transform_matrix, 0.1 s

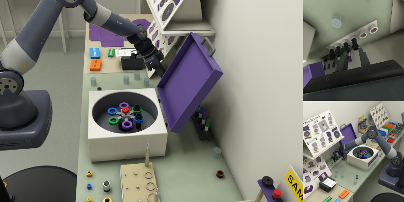R 663 172 122, 55 -14 -82, 24 97 0, 32. Base. Camera 400 -862 792, 16 78 -61, 99 -16 6
matrix: -0.799 0.240 0.551 0.663 0.196 0.971 -0.139 0.172 -0.568 -0.003 -0.823 0.122; gripper: 0.032
base: 0.000 0.000 0.000

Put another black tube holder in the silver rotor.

matrix: -0.768 0.137 0.625 0.691 0.107 0.991 -0.086 0.166 -0.631 0.001 -0.776 0.109
